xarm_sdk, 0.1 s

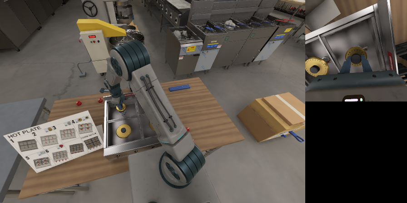R 528 238 181, -1 1 -100, 96 -27 -1, 31. Base. Head -14 52. Camera -3 132 848, 60 -15 -78, -24 -97 0
arm.set_servo_cartesian([528.3, 238.4, 180.7, -179.6, -0.2, 74.1])
arm.set_gripper_position(239)
base.move(0.0, 0.0, 0.0)
head.move(-14.0, 51.7)

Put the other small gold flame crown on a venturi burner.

arm.set_servo_cartesian([529.2, 237.6, 179.1, -179.6, -0.3, 74.0])
arm.set_gripper_position(162)
head.move(-14.1, 51.7)
